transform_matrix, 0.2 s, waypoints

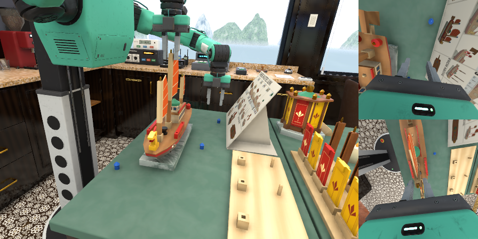R 383 -60 1146, 1 0 -100, 100 3 1, 26. L 529 160 943, 1 0 -100, 100 3 1, 45. Base. Camera 586 -742 1200, -22 91 -36, 97 25 4
right matrix: -0.026 1.000 0.008 0.383 1.000 0.026 0.003 -0.060 0.003 0.008 -1.000 1.146; gripper: 0.026
left matrix: -0.029 1.000 0.005 0.529 1.000 0.029 0.004 0.160 0.004 0.005 -1.000 0.943; gripper: 0.045
base: 0.000 0.000 0.000

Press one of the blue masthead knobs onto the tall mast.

right matrix: -0.026 1.000 0.008 0.382 1.000 0.026 0.003 -0.059 0.003 0.008 -1.000 1.180
left matrix: -0.036 0.999 0.004 0.537 0.999 0.036 0.004 0.202 0.004 0.005 -1.000 0.929
